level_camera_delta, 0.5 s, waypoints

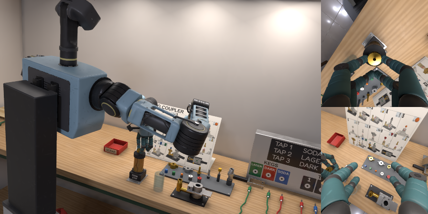R 193 595 1409, -4 76 64, 100 0 7, 72, tips 19 -44 131, 19 44 131, -19 44 131, -19 -44 131. L -2 715 1434, 0 100 0, -31 0 95, 23, tips 19 19 130, 19 -20 131, -19 -6 127, -19 5 127. Base. Camera 1730, 4 33 94, 99 -11 0

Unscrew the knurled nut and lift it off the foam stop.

R500500500500500500501t500500499i500500500m500500500r500500500 L482500512500351500485t500484495i500526489m500510495r500490495 B500500500
